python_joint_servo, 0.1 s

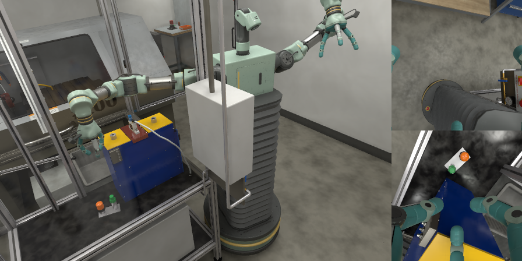R joints 81 110 -72 69 -137 124 -99, 130 -783 356, -3 -5 -100, -97 -26 4, 39, tips 0 -27 146, 24 14 147, -24 14 146. L joints 31 107 31 127 -89 113 -29, 270 341 616, 55 -18 -81, 58 -61 53, 142, tips 0 82 147, 71 -41 147, -71 -41 147. Torso joints 440. Base. Camera 1161 -658 1001, -80 26 -53, 36 93 -9
right.servo_j([1.422, 1.915, -1.256, 1.201, -2.393, 2.163, -1.733])
right.gripper.move(0.039)
right.move_thumb(0.000, -0.027, 0.146)
right.move_index(0.024, 0.014, 0.147)
right.move_middle(-0.024, 0.014, 0.146)
left.servo_j([0.533, 1.870, 0.546, 2.221, -1.553, 1.967, -0.514])
left.gripper.move(0.142)
left.move_thumb(0.000, 0.082, 0.147)
left.move_index(0.071, -0.041, 0.147)
left.move_middle(-0.071, -0.041, 0.147)
torso.move(0.440)
base.move(0.000, 0.000, 0.000)

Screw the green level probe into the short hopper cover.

right.servo_j([1.335, 1.796, -1.310, 1.039, -2.363, 2.118, -1.895])
right.gripper.move(0.040)
right.move_thumb(0.000, -0.028, 0.146)
right.move_index(0.024, 0.013, 0.146)
right.move_middle(-0.023, 0.014, 0.146)
left.servo_j([0.533, 1.871, 0.546, 2.220, -1.553, 1.968, -0.514])
